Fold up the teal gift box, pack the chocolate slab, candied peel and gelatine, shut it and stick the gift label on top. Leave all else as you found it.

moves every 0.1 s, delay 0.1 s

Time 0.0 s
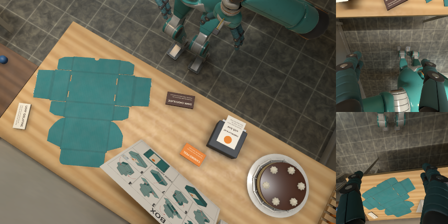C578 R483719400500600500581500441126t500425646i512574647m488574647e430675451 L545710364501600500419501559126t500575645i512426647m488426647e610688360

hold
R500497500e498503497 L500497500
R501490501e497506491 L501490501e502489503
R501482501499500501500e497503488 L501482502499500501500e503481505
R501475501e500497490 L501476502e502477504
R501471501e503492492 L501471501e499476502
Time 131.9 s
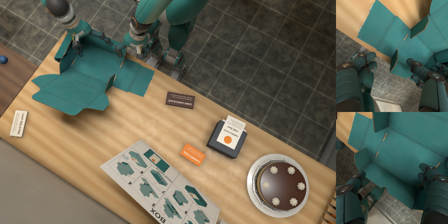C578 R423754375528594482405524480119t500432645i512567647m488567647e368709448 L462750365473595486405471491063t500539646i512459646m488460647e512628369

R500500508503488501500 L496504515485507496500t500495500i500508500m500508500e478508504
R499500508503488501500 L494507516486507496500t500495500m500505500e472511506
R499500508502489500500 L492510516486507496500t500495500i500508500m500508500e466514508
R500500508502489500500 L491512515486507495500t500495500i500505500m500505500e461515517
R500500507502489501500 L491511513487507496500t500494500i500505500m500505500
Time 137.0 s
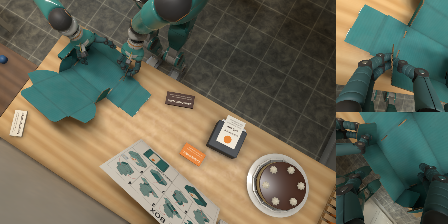C578 R428754366529596492408525469119t500432645i512567647m488567647e374708434 L458765350469586461408483535000t500509644i512495646m488496646e505649351

Le502501498
hold
hold
hold
hold
R501500500
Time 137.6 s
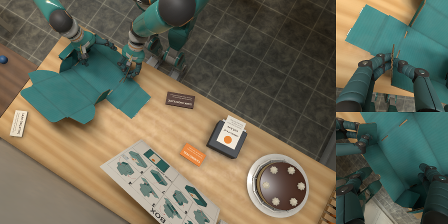C578 R428754366528596492408525469119t500432645i512567647m488567647e375708434 L457765350469587461408483535000t500509644i512495646m488496646e505650350

hold
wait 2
R501499501500502500500 L498502496506500494500e502496502
R501498503500503500500 L495504492511500489500e499495505
R500498504500503500500 L492503491513500489500e497496505
R500499504500503500500 L492504493513500490500e497502500
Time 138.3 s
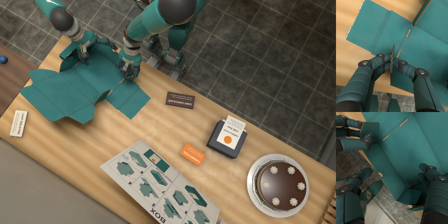C578 R429754367528596491407525472119t500432645i512567647m488567647e374708435 L456766347480594472406490533000t500509644i512495646m488496646e505648352

R501498503500503500500 L491506492513500490500e502515488
R501498503500504500500 L491507492514500489500e508528477
R501498503500504500500 L493508492515500488500
R501497504500503500500 L493509492515500488500
R500498504500503500500 L493510492514500488500
